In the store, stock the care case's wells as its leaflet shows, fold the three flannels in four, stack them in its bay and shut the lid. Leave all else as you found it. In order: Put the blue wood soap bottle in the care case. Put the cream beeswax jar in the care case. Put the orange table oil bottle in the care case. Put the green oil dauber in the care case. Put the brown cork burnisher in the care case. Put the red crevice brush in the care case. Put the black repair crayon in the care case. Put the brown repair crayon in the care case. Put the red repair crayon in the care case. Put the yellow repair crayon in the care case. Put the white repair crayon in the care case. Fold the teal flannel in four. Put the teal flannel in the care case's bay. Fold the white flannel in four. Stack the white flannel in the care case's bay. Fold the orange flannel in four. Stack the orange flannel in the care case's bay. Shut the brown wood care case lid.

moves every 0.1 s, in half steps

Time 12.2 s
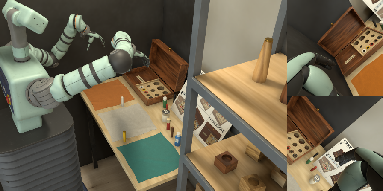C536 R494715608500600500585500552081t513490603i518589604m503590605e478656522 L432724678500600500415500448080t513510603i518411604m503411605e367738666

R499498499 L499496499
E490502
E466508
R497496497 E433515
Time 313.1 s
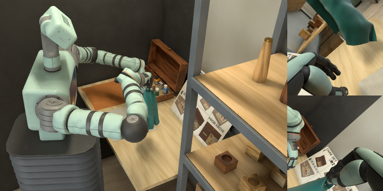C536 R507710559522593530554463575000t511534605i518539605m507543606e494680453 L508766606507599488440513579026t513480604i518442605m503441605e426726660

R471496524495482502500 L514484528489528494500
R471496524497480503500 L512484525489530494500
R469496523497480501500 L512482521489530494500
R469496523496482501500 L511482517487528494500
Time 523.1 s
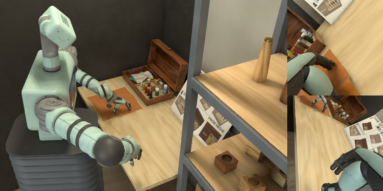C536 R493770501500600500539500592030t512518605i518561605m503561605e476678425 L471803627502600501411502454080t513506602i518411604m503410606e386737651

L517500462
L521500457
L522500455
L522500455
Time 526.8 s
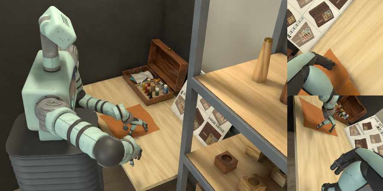C536 R493770501500600500539500592030t512518605i518561605m503561605e476678425 L495803582502600501411502454080t513507603i518411604m504411605e411764613

hold
Lm500500501
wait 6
Lm501501500
hold
hold
hold
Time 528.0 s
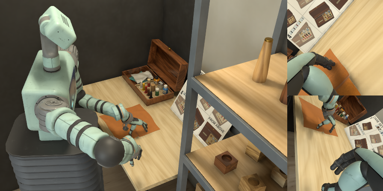C536 R493770501500600500539500592030t512518605i518561605m503561605e476678425 L494803582502600501411502454080t514507603i518411604m504410605e411764613

Lt501499500m501500500
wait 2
Lm500501500
hold
L499496502
L499488502t500499500m500501500
L499482504499502502500t499501501
L496476505t499504501
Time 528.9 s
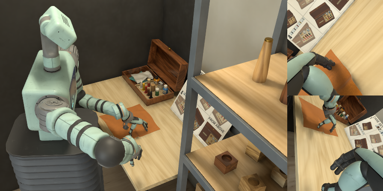C536 R493770501500600500539500592030t512518605i518561605m503561605e476678425 L495801582501600501411501455080t514506603i518411604m504411605e411764613

L498476506497500501500t499504500m500499500
L499484504
L497492501500500500500
hold
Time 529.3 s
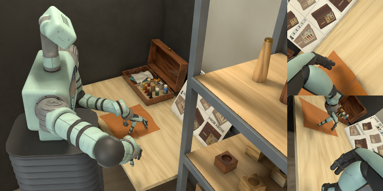C536 R493770501500600500539500592030t512518605i518561605m503561605e476678425 L494798583500600500411500455080t513511603i518411604m504410605e411765613

hold
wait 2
R501502517500506500500 L497492509t500493502i500505501m500506500
R504508533500514500500 L492486518t500487501i500511501m500511500
R507512547500518500500 L488482528i500512501m500512500
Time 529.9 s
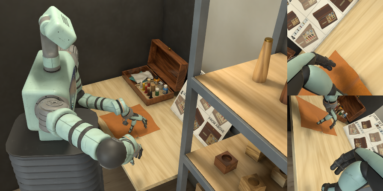C536 R493771505500600499544501590030t512518605i518561605m503561605e478681427 L494796584500600500411500455077t513506604i518416605m504415605e410764614

R508514558500522500500 L486478533t500490500i500512500m500512500
R507514566501524498500 L485478539t500493500i500511500m500512500e487492527
R507514568501524498500 L482480540501500503500t500495499i500511500m500512500e486490529
R504514569503522499500 L479484542i500511500m500512500
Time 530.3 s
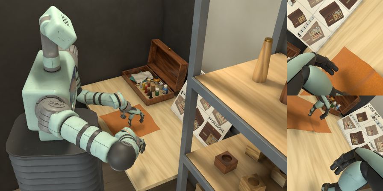C536 R495775518500600499559501581030t512518605i518561605m503561605e485693436 L491792592500600500411500455050t513494605i518431606m504430605e406763619

R501512572503520499500 L479488542500500500500t500495499i500505500m500505500
R501512572501520498500e529542571 L479492542t500489500i500505500m499505500
R500512570500520500500 L479494544t500497500m500501500
R500512570500518500500 L477496543t500490499i500510498m500506499
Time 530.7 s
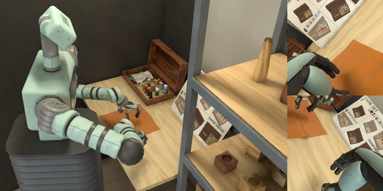C536 R496778534499600500570500571030t512518605i518561605m503561605e491703451 L486791602500600500411500455036t513486605i518438606m503437605e400759626

R500512570501518498500 L478496541t500498500i500501500m500502500
R500512570501518498500 L478494541t500496500e475478536
R500512570501518498500 L478496541t500492499i500503500m500503500e476474538
R498514567501516498500 L478498541t499499500i500499500m500499500
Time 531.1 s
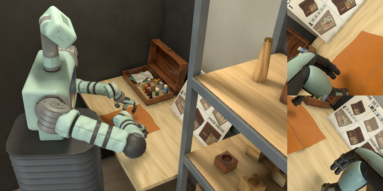C536 R496782550500600500580500560030t512518605i518561605m503561605e493712467 L482790611500600500411500455029t513482604i518441605m504440605e394754634

R498516567500514500500e496528575 L478500541m500499500
R496520566500512500500e491524575 L476502540
R496522566501508498500e484526571 L474504538500498500500t500501500
R495522564501508498500e481528568 L474506538
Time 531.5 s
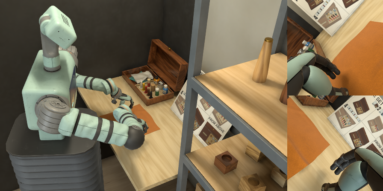C536 R496787565500600499585501553030t512518605i518561605m503561605e491718484 L477791621500600500411500455029t512482604i518440605m504439605e387748640

R496524562503508499500e477526566 L473506535
R495522558503506499500 L476504534
R496516549501506498500 L480504529502498501500
R498512537 L484504522
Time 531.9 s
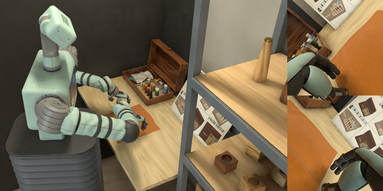C536 R496792578500600499588500548030t512518605i518561605m503561605e486723497 L472793628499600500411499454029t513482604i518440605m504439605e381742644

R497508527502504501500 L489502515
R498504512 L494498506
hold
R499496497
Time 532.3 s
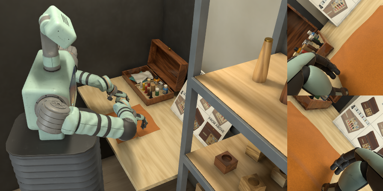C536 R495794582500600500589500546030t512518605i518561605m503561605e483724501 L470794631499600500411499454029t513482604i518440605m504439605e380740645

hold
hold
hold
L499498497
R499498497
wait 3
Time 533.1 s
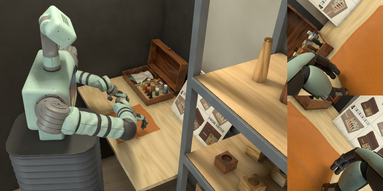C536 R496794582500600500589500546030t512518605i518561605m503561605e483724501 L470794631499600500411499454029t513482604i518440605m504439605e380740645

R499506497 L497506497
R497516497 L497516497
R496524499501498498500 L497524497499500497500
R498528499 L497528497
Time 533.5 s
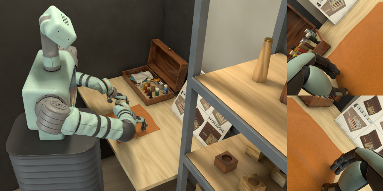C536 R495798582500600500588500547030t512518605i518561605m503561605e482726501 L470799630500600500411500454029t513482604i518440605m504439605e380741644

R498522499 L497522497
R498514499 L499514497
hold
R499500497 L499500497
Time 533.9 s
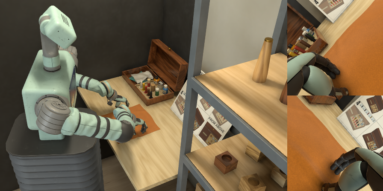C536 R495802582500600500588500547030t512518605i518561605m503561605e480728502 L470802630500600500411500454029t513482604i518440605m504439605e380743642

L499498497500498500500
hold
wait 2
R498498499
R498500499 L498500499
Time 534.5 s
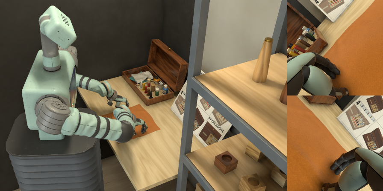C536 R495802582500600500588500547030t512518605i518561605m503561605e480728502 L470802630500600499412500453029t513482604i518440605m504439605e380743642

hold
R499500497 L499498497
L499498497
L499500497
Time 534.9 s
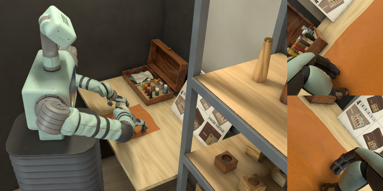C536 R495802582500600500588500547030t513518605i518561605m503561605e480728502 L470802630500600500412500453029t513482604i518440605m504439605e380743642

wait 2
R499500497t500505500i500496500m500495500 Lt500496500i500505500m500505500
L499500497
Rt500505500i500496500 Lt500496500i500505500
R498502499t500505500i500496500m500495500 L498502499t500496500i500505500m500504500
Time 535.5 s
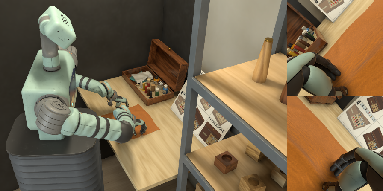C536 R495802582500600500588500547023t513521605i518557605m503556605e480728502 L470802630500600500412500453022t513479604i518444605m504443605e380743642

Rt500505500i500496500m500495500 L498502499t500496500i500505500m500504500
Ri500496500m500495500 Lt500496500i500505500m500504500
R501502498t501506500i500496500m500495500 Lt500496500i500505500m500504500
Rt501506500i500496500m500495500 Lt500496500i500505500m500504500
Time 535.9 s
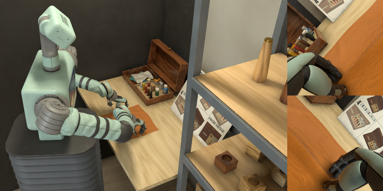C536 R495802582500600500588500547015t512524605i518553605m503551605e480728503 L470802630501600500412500453014t513475604i518449606m504448605e380743642

Rt501507499i500495500m500495500 Lt500496500i500506500m500504500
Rt500501499i500495500m500495500 Lt500496500i500506500m500504500
Ri500495500m500495500 Lt500496500i500506500m500504500
Ri500495500m500495500 Lt500495500i500506499m500504500
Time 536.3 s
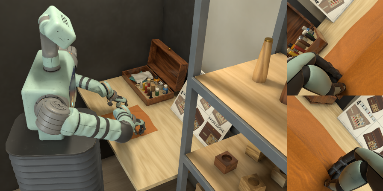C536 R495802582500600500588500547007t513527604i518547605m503545605e480728503 L470802630501600500412500453005t513471604i518455606m504453605e380743642

Ri500495500m500495500 Lt500495500i500507498m500504500
Ri500495499m500495500 Lt500495500m500504500
Ri500494499m500495500 Lt500499499m500505500
Li499502500m500505500
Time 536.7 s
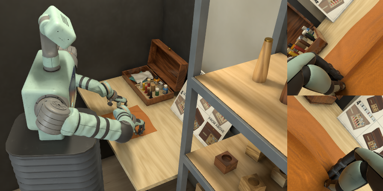C536 R495802582501600500588499547002t512526604i518542605m503539605e480729503 L470802630500600500412500453000t513469605i518457606m504456606e380743642

Ri500497499 L498502499m500506500
Rt501507499m501498499 Lt500494498i499504498m500501499
Rt502517495i499492496m501495497 Lt501483495i499510496m500503498
Rt503526490i498486493m501492495 Lt503473489i498515493m501505496
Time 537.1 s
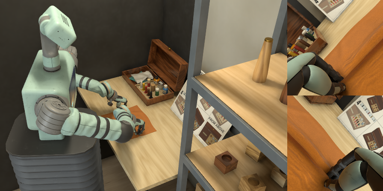C536 R495802582500600500588500547000t513527604i518539604m504538605e480728503 L470802630500600500412500453000t513471605i517459605m503459605e380743642

R499502497t503527488i498485492m501491495 Lt504470486i498517491m501508495
hold
R501502498i498484492 Lt503471487
R501504498t504526488
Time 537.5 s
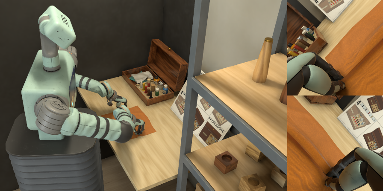C536 R495802582500600500588500547000t512529604i517540605m503537605e480729503 L470802630500600499412500453000t513469604i518458605m507458605e380743642

Ri498483491 L499502497
Rt504527488
R501502498
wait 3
L500502500
hold
R501504498
hold
hold
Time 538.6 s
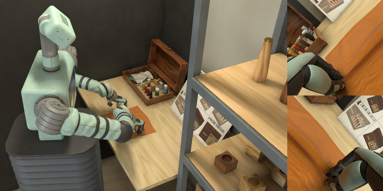C536 R495802582500600500588500547000t512529604i518539605m503537605e480729503 L470802630500600499412500453000t513468605i518458606m507458605e380743642

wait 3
R501496498 L500496500
R501488498e499510491 L500488500
R501478498e496514486 L500476500
R499470496 L497468497502502501500
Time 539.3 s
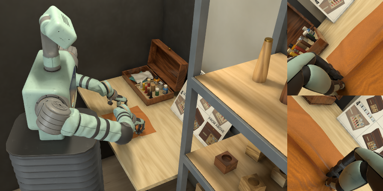C536 R496800583500600500588500547000t512529604i518539605m503537605e480730501 L470800630500600499412500453000t513468605i518458605m507458605e380743642

R498468495500502500500 L497466497
R497470497 L496470499
R498476499 L498476499
R498484499 L501482498
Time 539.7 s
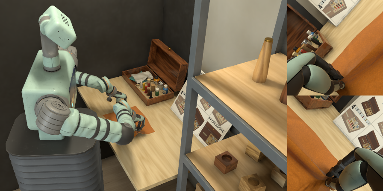C536 R495794582500600500589500546000t512529604i518539605m503537605e481729500 L470794630500600500411500454000t513468605i518458605m507458605e379741644

R499490497
hold
hold
hold
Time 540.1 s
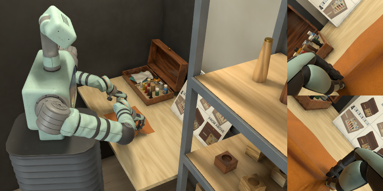C536 R495793582500600500589500546000t512529604i518539605m503537605e481728499 L470793630500600500411500454000t513468605i518458605m507458605e379741644

R501488498 L501486498
R503476499 L503474499
R505464498 L506464500
R508458496500502500500 L509460499501502498500
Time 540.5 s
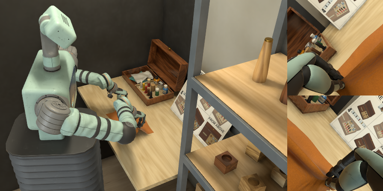C536 R496788582500600500589500546000t512529604i518539605m503537605e483727499 L471788630500600500411500454000t513468605i518458605m507458605e380741645

R510456497 L510456497
R512454496503500499500e516476495 L511454498
R516454495503500497500e517474493 L516454497503500499500
R521456494501500496500t504527488e515478493 L521456494503502497500e527500513
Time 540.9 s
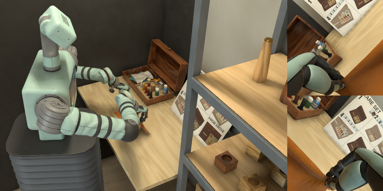C536 R500778582501600501589498546000t512529604i518539605m503537605e486722497 L475778630501600501411502455000t513468605i518458605m507458605e384740647

R523458493501500496500e513480492 L523456495502500494500e527500513
R523458493502500494500e513480492 L523458495502500494500
R522460491502500494500e511480491 L522460493504500495500
R525462489503500497500e511480487 L523460489
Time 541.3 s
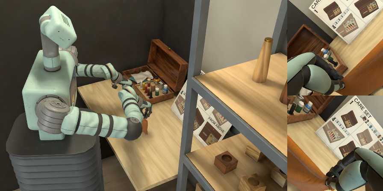C536 R506770580505600503589495546000t512529604i518539605m503537605e489717495 L480770629505600503411506455000t513468605i518458605m507458605e390741649

R527470482503500497500e511484480 L528468480501500496500
R531480472501500496500e511488474 L532480473501500496500
R532488467e510492470 L532488469
R531494464501502498500e508494469 L531492466501500498500
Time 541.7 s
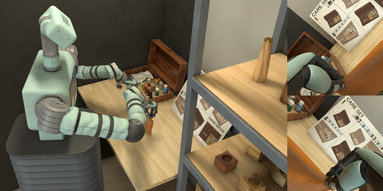C536 R513767575506600504589493545000t512529604i518539605m503537605e491714489 L488766623507600504411508455000t513468605i518458605m507458605e401746647

R531496466e507494468 L529496465501500496500
R531496466501500498500e505494468 L529496465
R529496464501500496500e505494466 L529496464
R529498464 L531496464501500498500
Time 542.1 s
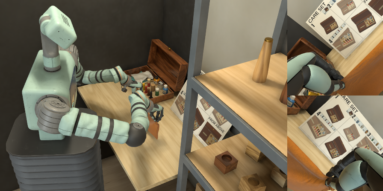C536 R520766567508600504589490545000t512529604i518539605m503537605e493713481 L495766615508600504411509455000t513468605i518458605m507458605e410751641

R529498464501500498500 L529496464
R529496464 L527496463501500496500
R528498461501500496500 L526498462
R524498460 L524498460501502498500
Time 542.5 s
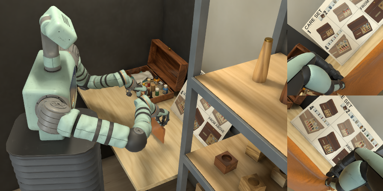C536 R527767559510599505589489545000t512529604i518539605m503537605e493712474 L502766608510599505411511455000t513468605i518458605m507458605e419755635

R522498459501500496500 L524498460501500496500
R524500460 L524498460501500496500
R524500460501500498500 L522498459501500496500
R522500459501500496500e497492465 L522498459501500496500e533502477
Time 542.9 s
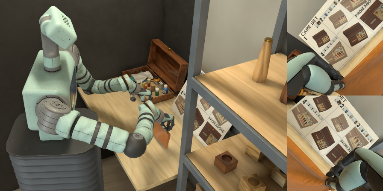C536 R532767551512599506588487545000t512529604i518539605m503537605e493712466 L507767599512599506412514455000t513468605i518458605m507458605e426758627

R522500459503500497500e496490467 L522498461
R522498459 L522498461501500496500
R522498459501500496500 L522500459
R522500459 L522500459501502496500
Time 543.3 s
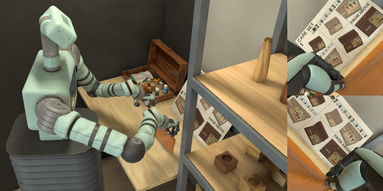C536 R538768542514599508588484545000t512529604i518539605m503537605e492710459 L513767590514599507412516455000t513468605i518458605m507458605e433758621

R518506460501500496500 L516504459502502494500
R509514461502500494500 L507512460504500495500
R493518466504500493500 L493518466503500492500
R476522471505500491500 L478522471503500492500
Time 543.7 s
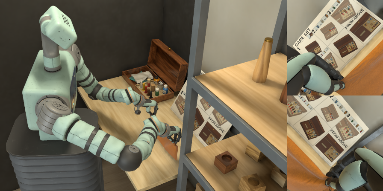C536 R539771534518598510587479544000t512529604i518539605m503537605e489712452 L514771582519598510413521456000t513468605i518458605m507458605e435759617

R464520475503500491500 L465522478503500491500e479506506
R461520478503500491500 L460520480503500491500e476506509
R460520482505500491500 L460520482504500493500e475506504
R462520481504500493500 L462520483504500493500
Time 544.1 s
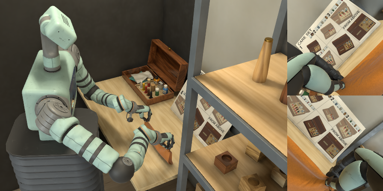C536 R531776529525596513586472543000t512529604i518539605m503537605e483720444 L506776577525596513414528457000t513468605i518458605m507458605e430760618

R462522481504500493500 L462522481503500492500
R462522481503500492500e474524478 L462522481503500492500
R462524481503500492500 L462522483504500495500
R463524483504500495500 L463524483504500495500
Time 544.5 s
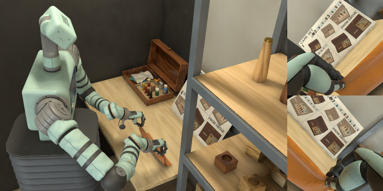C536 R523782525530594516584466543000t512529604i518539605m503537605e476726439 L498781573530594515416534457000t513468605i518458605m507458605e424762617

R465524484504500495500 L465526484503500492500
R465526484502500494500 L463528483502500494500
R465528484502500494500 L465528484503500497500e484502499
R465528484502500494500 L465528484503500497500e485502499
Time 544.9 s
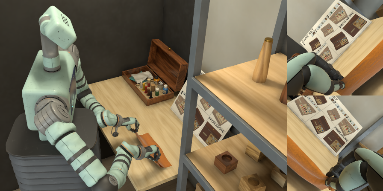C536 R516788522533593518583462542000t512529604i518539605m503537605e468732435 L491788570534592518418538458000t513468605i518458605m507458605e419763617

R465526484501500496500 L467526485501500496500
R465526484501500496500e473516487 L465526484501500496500
R463524483e473514487 L463524483
R464522481501500498500e471512486 L463522483501500498500
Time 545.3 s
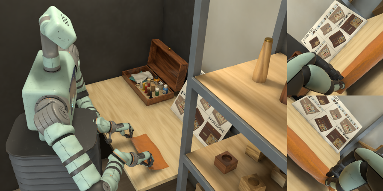C536 R508794518536592518582460542000t512529604i518539605m503537605e462736432 L483794566536591519419541459000t513468605i518458605m507458605e414764615

R466518482e475510487 L465518484
R469514485e479508488 L469514485
R476510490e484506490 L476510490
R484506492e489502494 L483506494
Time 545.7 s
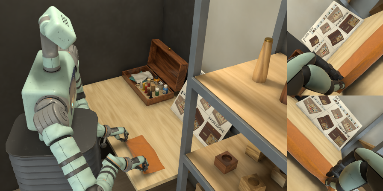C536 R502798515536591519581460542000t512529604i518539605m503537605e457737430 L477797563537591519419541459000t513468605i518458605m507458605e410765613

R491502497 L491502497
hold
hold
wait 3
R497496501 L499496504
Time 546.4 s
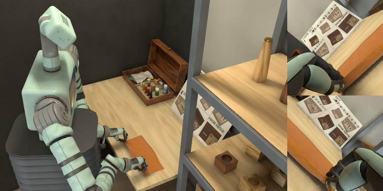C536 R502798514536591519581460542000t512529604i518539605m503537605e456737429 L477798562536591519419541459000t513468605i518458605m507458605e410765612

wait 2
R499496502
L497498501
Lt503473487
R497498501t503518493i499492496m501500498 Lt502483492i499509495m497503497
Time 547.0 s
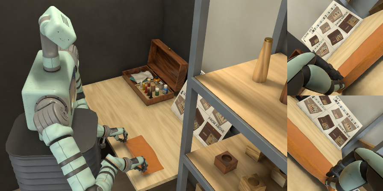C536 R502798515536591519581460542000t512529604i518539605m503537605e456737429 L477798563536591519419541459000t513468605i518458605m507458605e410765613

Rt501501498i500509500m500513500 Lt500502499i500491501m497488501
Rt500489501i500519502m500520501 Lt500516500i500480501m498482500
Rt500486501i499520500m500523501 Lt500519500i500478500m498480500
Ri499517500m500515500 Li499483499m499486500
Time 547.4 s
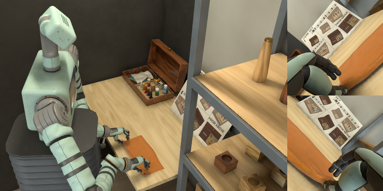C536 R502798515536591519581460542024t513521604i518557606m503558606e456738429 L477798563536591519419541459029t513482605i518440606m504439605e410765613

Rt500494500i499508499 Lt500508500i499492499
Ri500503500 Li499498500m500498500
hold
hold
Rm500499500
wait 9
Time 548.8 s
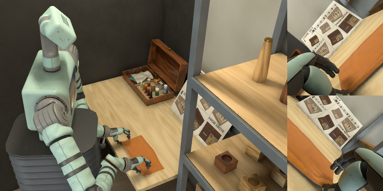C536 R502798515536591519581460542032t513517604i518562605m503561605e456738429 L477798563536591519419541459038t513487605i517435606m504435605e410765613

R492490497499500502500 L492490499499502504500
R487482494498498506500 L486482497496506507500
R484474490495494509500 L487476495494508511500
R484468492492490510500 L489470496495510515500
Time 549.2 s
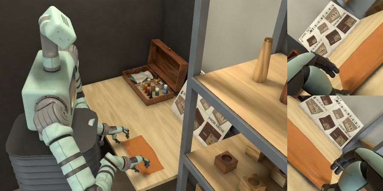C536 R500795513532593517582464544032t513517604i518562605m503561605e457734427 L475795562532593515415536461038t513487605i517435606m504435605e409764614

R492464497491488514500 L496464499494514517500
R499460504490484516500 L504460501493516515500
R500460506491482514500e546442497 L508462503494516513500e519496517
R501466504492484512500 L508468503495514513500e519496513
